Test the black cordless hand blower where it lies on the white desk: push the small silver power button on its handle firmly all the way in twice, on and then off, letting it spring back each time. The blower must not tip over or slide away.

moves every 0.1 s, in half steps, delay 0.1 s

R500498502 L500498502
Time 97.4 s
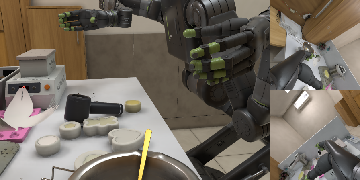C516 R448503471473514405404492526096t515488623i521606624m504606625r487607622l472604602e465481581 L522513356402514512509477597096t515512623i521394624m504394625r487393622l472396602e580571409

Lt507496501i500497499m500499500
Lt537474501i501491496m500491499r500496499
Lt557443487i503475486m500478495r499487495l497496497
Lt548419466i505470479m500462483r497472485l494491493
Lt508414454i504473478m500466480r496470480l490484486
Lt485441465i503485485m500479484l491484485
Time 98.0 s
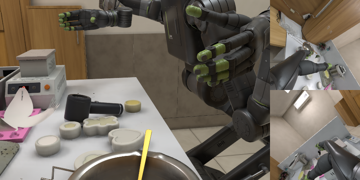C516 R448503471473514405404492526096t515488623i521606624m504606625r487607622l472604602e465480581 L522513356402514512509476597072t575457611i524372612m504368619r486377615l469393601e580571409

Li501495495r498491492l495493493
Lt488492497i499501501m500499499l498498497
Lt495506506i493524518m500522515r500511509l499502501
Lt493521512i491558527m500575518r502553522l502523513
Lt484535511i493577518m502600483r506591498l510562506
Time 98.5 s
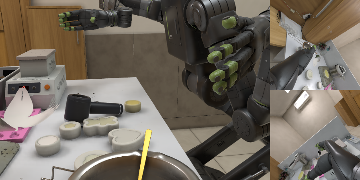C516 R448503471473514405404492526096t515488623i521606624m504606625r487607622l472604602e465480581 L522513356402514512509476597024t558400578i523368609m504354609r483360603l461383592e580571409

R500500502 Lt472542500i497559504m502575454r507583457l515574475
Lt473535493m503530457r504544450l511548455
Lt482522495m501505481l507515468
Lt493509496i500502499m500501494r500501493l503501489
Lt494502497r500500495l501500495
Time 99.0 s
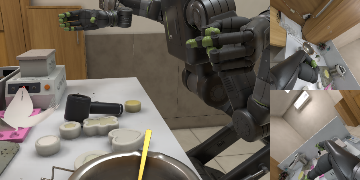C516 R448503471473514405404492526096t515488623i521606624m504606625r487607622l472604602e465481581 L522513356402514512509476597000t528452585i517450625m506456576r490460571l477462564e580571409

L491500505494502499500t497501497i500501500l500499496
L480506509486508500500
L467512515478512501500i500499500
L456516522470516500500t499500499
L451516527466518499500
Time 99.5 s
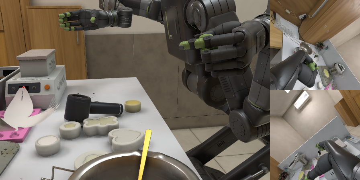C516 R448503471473514405404492526096t515488623i521606624m504606625r487607622l472604602e465481581 L518515358402515516513485598000t522456581i517453624m506456574r490460566l477461559e577573412

L453518531466520499500i500498501
L457518534466520499500i500498501
L457516534464518501500
L458516536464518501500
L460516541466518499500
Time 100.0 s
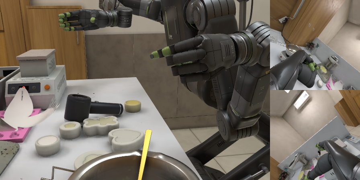C516 R448503471473514405404492526096t515488623i521606624m504606625r487607622l472604602e465481581 L506520366406522526530515594000t521456580i518452624m506456574r490460566l477461559e571577421

L462518541466518499500e478508529
L464516541466520499500e478508527
L463516543464520499500e484506526
L465516545464520499500e491504523
L467518546465518501500
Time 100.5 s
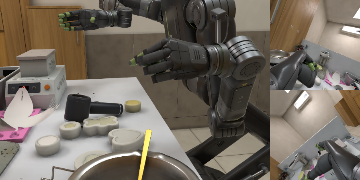C516 R448503471473514405404492526096t515488623i521606624m504606625r487607622l472604602e465480581 L497525376411532533545542579000t521456580i518452625m506456574r490460566l477461559e566579428

L467516546465520501500
L469516546466520499500
L471518546464518499500
L473520549464518499500
L473518549466520499500
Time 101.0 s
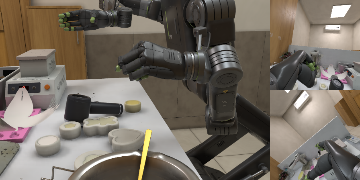C516 R448503471473514405404492526096t515488623i521606624m504606625r487607622l472604602e465480581 L488530388417543535556564553000t521456580i518452625m506456574r490460566l477461559e564580433

L473518549466520499500e529496494
L475520547466518499500e553490482
L477522549466518499500e565486473
L479522549465520501500e562482467
L479524549465520501500e559478458
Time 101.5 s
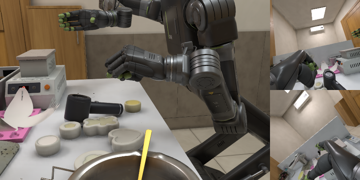C516 R448503471473514405404492526096t515488623i521606624m504606625r487607622l472604602e465481581 L481536401423555534563575521000t521456580i518452625m506456574r490460566l477461559e573578431

L481528546466518499500e555474454
L483530544466518499500e538480459
L486530540470516500500e518488476
L489526531476514500500
L493520521482510501500
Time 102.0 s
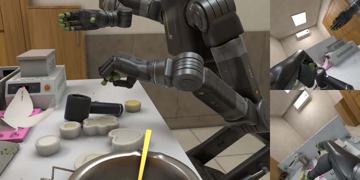C516 R448503471473514405404492526096t515488623i521606624m504606625r487607622l472604602e465481581 L477544412429565528564576487000t521456580i518452625m506456574r490460566l477461559e584573421

L496512512488506500500
hold
L500500500
hold
hold
hold
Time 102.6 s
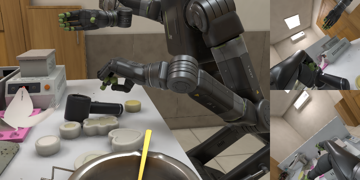C516 R448503471473514405404492526096t515488623i521606624m504606625r487607622l472604602e465481581 L476548415430567525563574477000t521456580i518452625m506456574r490460566l477461559e584573420

hold
hold
L502496502
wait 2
L498500502
L489512504
L479522507e499500496
L477528507e506494485
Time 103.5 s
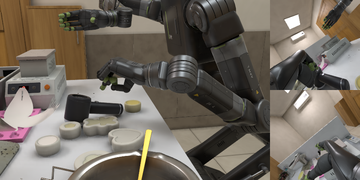C516 R448503471473514405404492526096t515488623i521606624m504606625r487607622l472604602e465481581 L475548415430567525563574477000t521456580i518452625m506456574r490460566l477461559e584573421

L483530506e508494489
L491528505e506498503
L497522504e504500511
L500520502e504500513
L500520500
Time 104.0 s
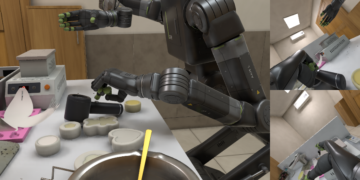C516 R448503471473514405404492526096t515488623i521606624m504606625r487607622l472604602e465481581 L471556417430567525563574477000t521456580i518452625m506456574r490460566l477461559e585573420

L500514500
L500508500i500501500
Li500503499
Li500504499
Li500504499
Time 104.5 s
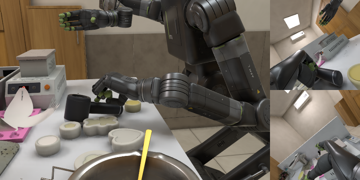C516 R448503471473514405404492526096t515488623i521606624m504606625r487607622l472604602e465481581 L472558417430566525562575477000t521456580i517449625m506456574r490460566l477461559e586573422

L498498500i500505498
L498488500
L498480500
L498480500i500501500
L500490500
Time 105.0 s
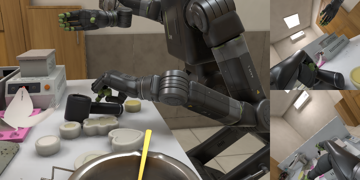C516 R448503471473514405404492526096t515488623i521606624m504606625r487607622l472604602e465481581 L471556417430567525563574477000t521456580i518455623m506456574r490460566l477461559e585573420

L500504500
L502516500i500497501
L502520502
L500516502
Li500501500
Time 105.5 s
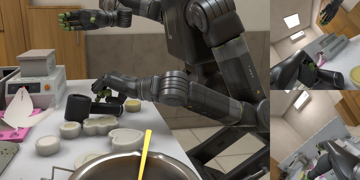C516 R448503471473514405404492526096t515488623i521606624m504606625r487607622l472604602e465481581 L471557417430567525563574477000t521456580i517452625m506456574r490460566l477461559e586573421

L498506498i500502499
hold
Li500503499
L498504500
L498490500
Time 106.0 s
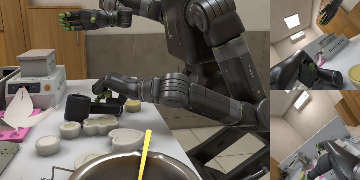C516 R448503471473514405404492526096t515488623i521606624m504606625r487607622l472604602e465481581 L471558417430566525562575477000t521456580i517451625m506456574r490460566l477461559e586573421

L500472498
L505448493i500502499
L512432486i500499500e485494461
L517426468e485490449
L519426450i500498501e487484437
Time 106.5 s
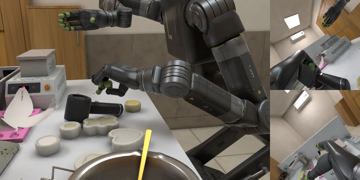C516 R448503471473514405404492526096t515488623i521606624m504606625r487607622l472604602e465481581 L472549415430567525563574477000t521456580i518455623m506456574r490460566l477461559e584572416

L520432434e488478431
L517444426e487476435
L511460437i499498501e487480452
L507472453
L502486474i500499500
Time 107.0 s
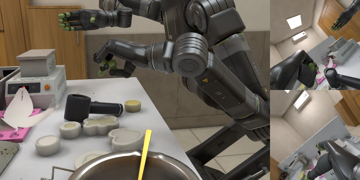C516 R448503471473514405404492526096t515488623i521606624m504606625r487607622l472604602e465481581 L477533399430567525563574477000t521456580i518453624m506456574r490460566l477461559e581567400

L501494492
hold
Li500498501
Li499498501
hold
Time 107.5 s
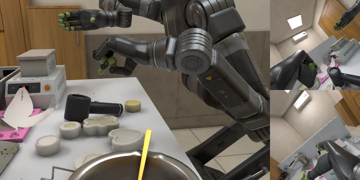C516 R448503471473514405404492526096t515488623i521606624m504606625r487607622l472604602e465481581 L477532396430567525563574477000t521456580i518454624m506456574r490460566l477461559e580566398

hold
L499500504
hold
hold
hold
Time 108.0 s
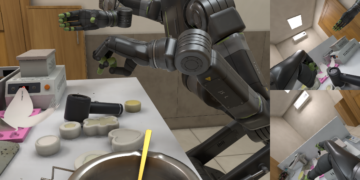C516 R448503471473514405404492526096t515488623i521606624m504606625r487607622l472604602e465481581 L477532396430567525563574477000t521456580i517453624m506456574r490460566l477461559e580566398

hold
hold
hold
hold
hold
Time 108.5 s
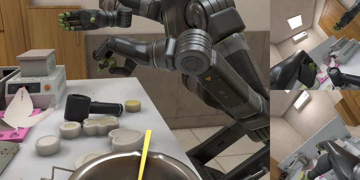C516 R448503471473514405404492526096t515488623i521606624m504606625r487607622l472604602e465481581 L477532396430567525563574477000t521456580i517453624m506456574r490460566l477461559e580566398

hold
hold
hold
hold
hold
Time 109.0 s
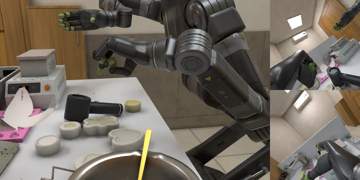C516 R448503471473514405404492526096t515488623i521606624m504606625r487607622l472604602e465481581 L477532396430567525563574477000t521456580i517453624m506456574r490460566l477461559e580566398

done
